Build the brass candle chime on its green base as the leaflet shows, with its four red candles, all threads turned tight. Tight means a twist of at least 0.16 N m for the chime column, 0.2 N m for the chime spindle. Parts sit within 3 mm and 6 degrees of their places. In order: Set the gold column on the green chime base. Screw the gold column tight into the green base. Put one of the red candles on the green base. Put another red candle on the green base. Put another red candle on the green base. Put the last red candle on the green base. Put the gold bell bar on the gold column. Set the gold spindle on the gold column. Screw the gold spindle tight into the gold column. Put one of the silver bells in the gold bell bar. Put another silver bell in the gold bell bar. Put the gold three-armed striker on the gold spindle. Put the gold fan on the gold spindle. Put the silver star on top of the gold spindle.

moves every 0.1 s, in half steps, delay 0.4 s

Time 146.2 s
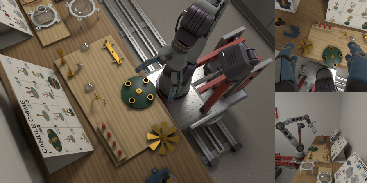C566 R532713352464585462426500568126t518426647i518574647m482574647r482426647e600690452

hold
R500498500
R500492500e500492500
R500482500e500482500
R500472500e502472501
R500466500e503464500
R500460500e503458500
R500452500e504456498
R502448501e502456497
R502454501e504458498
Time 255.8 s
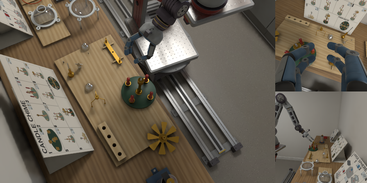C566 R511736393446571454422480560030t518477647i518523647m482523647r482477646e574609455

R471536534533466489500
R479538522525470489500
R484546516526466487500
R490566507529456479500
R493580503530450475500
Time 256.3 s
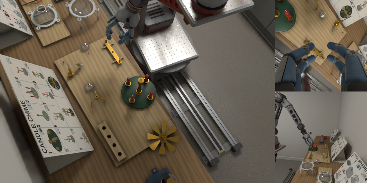C566 R493741416462589476408464513030t518477647i518523647m482523647r482477646e565610461

R496582499526450474500
R500572497520456475500
R500554497513468482500
R498534499506480487500
R498516499502490494500
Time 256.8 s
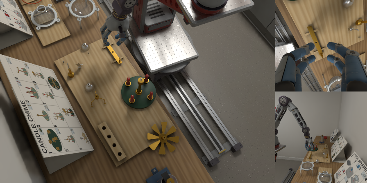C566 R490757420484598491406482470030t518477647i518523647m482523647r482477646e549620454

hold
R502500501
hold
R500504500
R500518500
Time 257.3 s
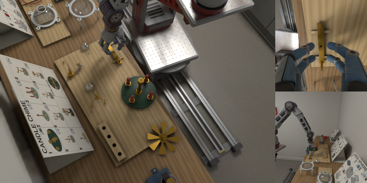C566 R490770420501600500416500445030t518477647i518523647m482523647r482477646e537631448

R501530498502500501500
R501530498
R501522498
hold
R500502500
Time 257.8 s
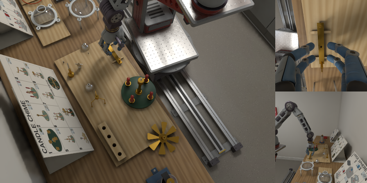C566 R490771420500600499416500445030t518477647i518523647m482523647r482477646e536632447

hold
hold
R500502500
R500506500
R500508500
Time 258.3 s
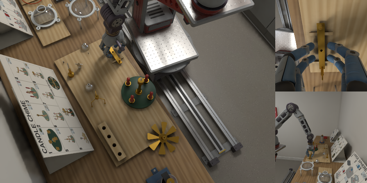C566 R490776420500600500416500445030t518477647i518523647m482523647r482477646e534634445

R500510500
R500510500
R500510500
R500508500
hold
R500500500
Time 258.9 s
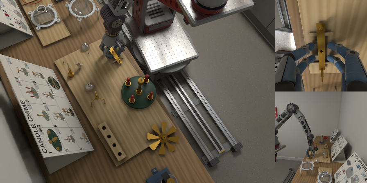C566 R490777420500600500416500445030t518477647i518523647m482523647r482477646e533635445

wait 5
Rt500502500i500498500m500498500r500501500
Rt500505500i500495500m500495500r500504500
hold
Rt500505500i500495500m500495500r500504500
Rt500505500i500495500m500495500r500504500
Rt500505500i500495500m500495500r500504500
Rt500505500i500495500m500495500r500504500
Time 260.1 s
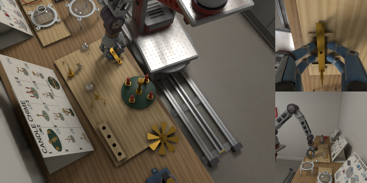C566 R490779420500600500416500445026t518479647i518521647m482521647r482478646e533636445

Rt500499500i500499500m500501500r500504500
Rt500502499i500498499m500498499r500501500
Rt500509496i500487495m500487495r500510496
Rt500517492i500477489m500476489r500521490
Rt500522489i500470484m500470484r500528485
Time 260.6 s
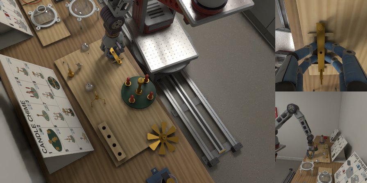C566 R490779420500600500416500445015t518485647i518516647m482515647r482483646e533636445

Rt500521490i500471485m500472485
Rr500527486
Rr500527487
hold
hold
R502476497
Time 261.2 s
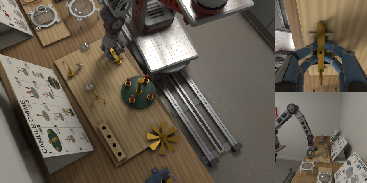C566 R490779420500600500416500445012t519486646i518514646m482513646r482485645e533636444

R506454487500502500500
R519440460500506500500
R531436429500512500500
R538430412500516500500
R540430409501516498500
R542428407501516498500
R542428407498516499500
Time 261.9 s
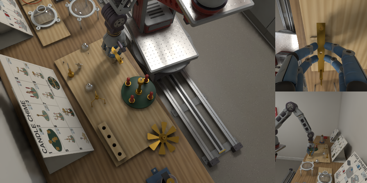C566 R493769414500600500415500448012t519486646i518514646m482513646r482485645e538631445

R543428408498516499500
R540430409498516499500
R539434415500514500500
R533442426500512500500
R525456444498510499500
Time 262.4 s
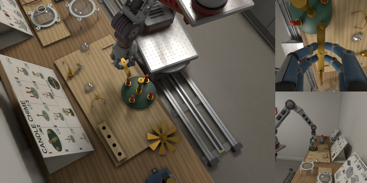C566 R504750389500600500408500462012t519486646i518514646m482513646r482486645e553624438

R515472464498506499500
R507486483
hold
R500500500
hold
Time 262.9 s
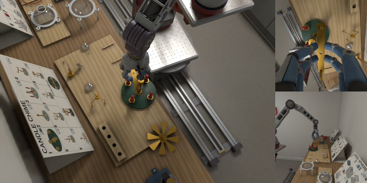C566 R513734370500600500404500473012t519486646i518514646m482513646r482486645e562623433

R502502501
R512512504
R524524507500498500500
R530530509
R530530509500496500500
R521528505
R510524503
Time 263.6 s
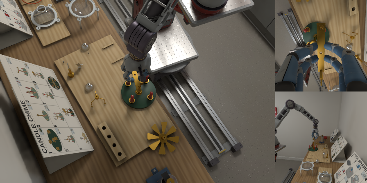C566 R515735369500600500404500473012t519486646i518514646m482513646r482486645e563622433

R503514502501500498500
R502504501
hold
hold
hold
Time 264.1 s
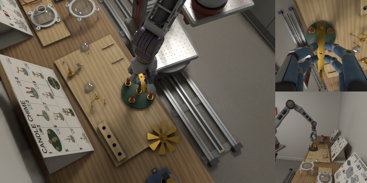C566 R521743370500600500404500471012t519486646i518514646m482513646r482486645e564623431

R500504500
R500508500
R500510500
R500510500
R500510500
R500510500
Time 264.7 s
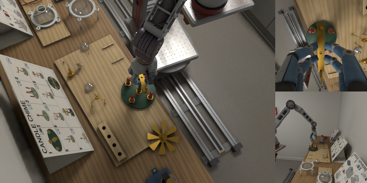C566 R521744371500600501404501471012t519486646i518514646m482513646r482486645e564623431

R500510500
R500510500
R500510500
R500510500
hold
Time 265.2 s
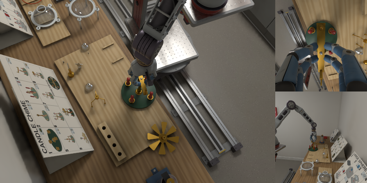C566 R521747371500600501404501471012t519486646i518514646m482513646r482486645e563624430

R500506500
R500500500
hold
hold
hold
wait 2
